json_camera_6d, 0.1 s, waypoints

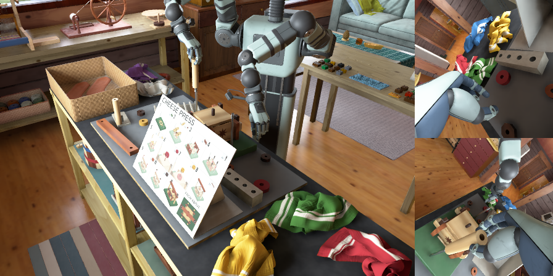R -52 -311 1373, 4 83 56, 63 41 -66, 18, tips 13 23 104, 20 55 106, 5 53 105, -8 36 47. L 174 -10 1215, 0 83 55, -33 -52 79, 10, tips 13 -23 104, 13 -56 106, 5 -37 63, -8 -34 56. Base. Camera 1633, 0 -84 -55
{"right": {"position": [-0.052, -0.311, 1.373], "rotation": [0.774, -0.381, 0.505, 0.631, 0.413, -0.656], "gripper": 0.018, "thumb": [0.013, 0.023, 0.104], "index": [0.020, 0.055, 0.106], "middle": [0.005, 0.053, 0.105], "ring": [-0.008, 0.036, 0.047]}, "left": {"position": [0.174, -0.010, 1.215], "rotation": [-0.943, 0.186, -0.276, -0.332, -0.519, 0.787], "gripper": 0.010, "thumb": [0.013, -0.023, 0.104], "index": [0.013, -0.056, 0.106], "middle": [0.005, -0.037, 0.063], "ring": [-0.008, -0.034, 0.056]}, "base": [0.000, 0.000, 0.000]}

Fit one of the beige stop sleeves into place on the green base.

{"right": {"position": [-0.051, -0.305, 1.378], "rotation": [0.775, -0.378, 0.507, 0.631, 0.413, -0.657], "gripper": 0.003, "thumb": [0.014, 0.034, 0.101], "index": [0.019, 0.046, 0.103], "middle": [0.005, 0.050, 0.103], "ring": [-0.008, 0.035, 0.047]}, "left": {"position": [0.174, -0.011, 1.215], "rotation": [-0.943, 0.185, -0.276, -0.333, -0.519, 0.787], "gripper": 0.011, "thumb": [0.013, -0.024, 0.104], "index": [0.013, -0.057, 0.106], "middle": [0.005, -0.037, 0.063], "ring": [-0.008, -0.033, 0.055]}, "base": [0.000, -0.001, 0.000]}
